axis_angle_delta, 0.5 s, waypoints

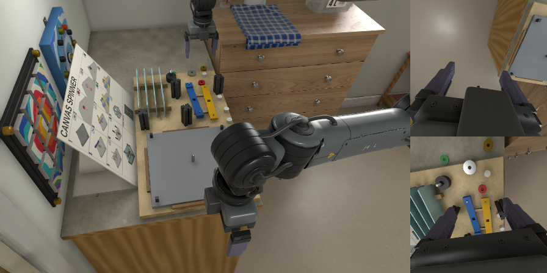R 179 -451 969, 3 -2 -100, -100 -3 -3, 94. L 267 288 1067, 0 0 -100, 0 -100 0, 94. Base. Camera 373 506 1572, -16 -65 -74, -98 19 4

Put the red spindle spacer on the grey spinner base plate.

right position: -0.6 -0.2 0.1; rotation: 0.45 0.59 -0.67 2.7
left position: 0.0 0.0 0.0
base: 0.0 0.0 0.0
